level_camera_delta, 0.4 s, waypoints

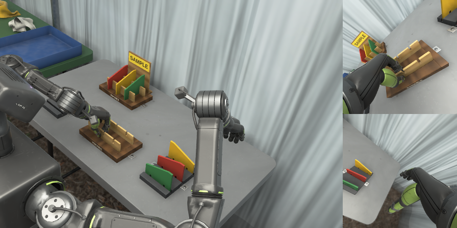R 196 653 751, 0 100 0, 65 0 76, 96, tips 15 -12 123, 21 106 124, 4 106 125, -13 107 122, -28 104 102. L -169 900 1053, 4 100 6, -68 7 -73, 2, tips 15 -37 124, 24 -54 126, 7 -54 125, -10 -43 56, -22 -41 51. Base. Camera 945, 6 60 80, 99 -11 0

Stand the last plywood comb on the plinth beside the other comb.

R500500500500500500500 L500500500501500499514t500509500i500491500m500491500r500501502l500500502 B500501500
